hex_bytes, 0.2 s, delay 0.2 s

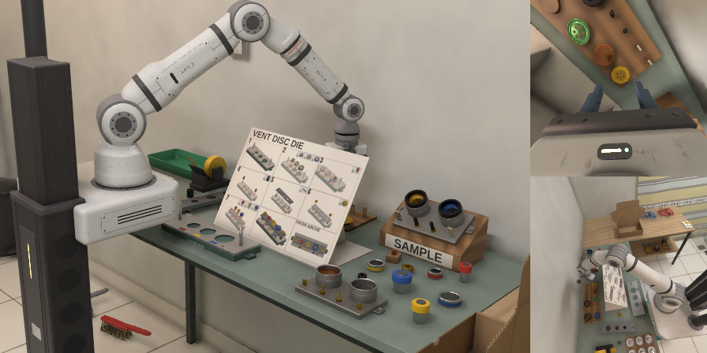R 232 619 1866, -1 100 0, 99 1 17, 59. Base. Camera 740, 0 30 95, 100 -2 0

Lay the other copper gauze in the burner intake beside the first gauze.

8947AE91F80D80C779774800800800
